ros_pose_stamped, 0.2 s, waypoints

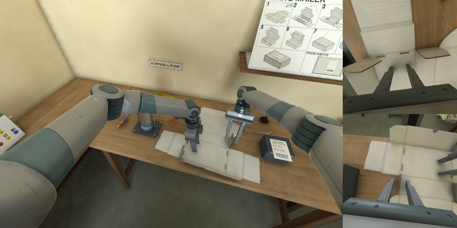R 667 -238 42, -38 8 -92, 22 98 0, 40. L 615 -51 17, -4 -20 -98, 98 -22 0, 46. Base. Camera 133 11 728, 70 10 -71, 15 -99 0
right_pose: {position: {x: 0.6670, y: -0.2375, z: 0.0419}, orientation: {x: -0.109, y: -0.974, z: -0.021, w: 0.198}}
right_gripper: {position: 0.0400}
left_pose: {position: {x: 0.6151, y: -0.0514, z: 0.0167}, orientation: {x: 0.776, y: 0.622, z: -0.080, w: 0.064}}
left_gripper: {position: 0.0458}
base: {forward: 0.0000, left: 0.0000, turn_left: 0.000}

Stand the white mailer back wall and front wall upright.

right_pose: {position: {x: 0.6683, y: -0.2379, z: 0.0407}, orientation: {x: -0.109, y: -0.974, z: -0.020, w: 0.199}}
right_gripper: {position: 0.0000}
left_pose: {position: {x: 0.6148, y: -0.0506, z: 0.0006}, orientation: {x: 0.777, y: 0.621, z: -0.080, w: 0.065}}
